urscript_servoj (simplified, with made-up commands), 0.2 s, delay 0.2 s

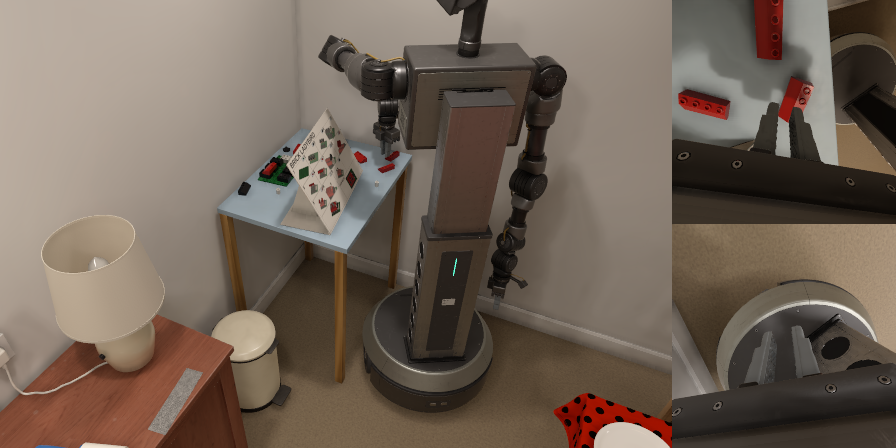R joints -3 7 -123 25 -2 -15 59, -71 -235 451, -16 0 -99, -89 43 15, 20. L joints 84 20 -124 114 -57 -20 -56, 397 166 871, 1 -1 -100, -82 -57 0, 14. Torso joints 848. Base. Camera -1472 482 2042, 77 -5 -63, -6 -100 0
right: servoj([-0.0499, 0.1247, -2.1432, 0.4314, -0.0289, -0.2663, 1.0245])
right: rq_move(210)
left: servoj([1.4700, 0.3526, -2.1703, 1.9871, -1.0000, -0.3408, -0.9764])
left: rq_move(222)
set_torso([0.848])
set_base([0.000, 0.000, 0.0000])

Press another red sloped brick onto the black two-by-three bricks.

right: servoj([-0.0507, 0.1240, -2.1433, 0.4288, -0.0282, -0.2649, 1.0244])
left: servoj([1.4399, 0.3045, -2.1839, 2.0179, -1.0168, -0.3839, -0.9862])
set_base([0.000, 0.000, 0.0003])
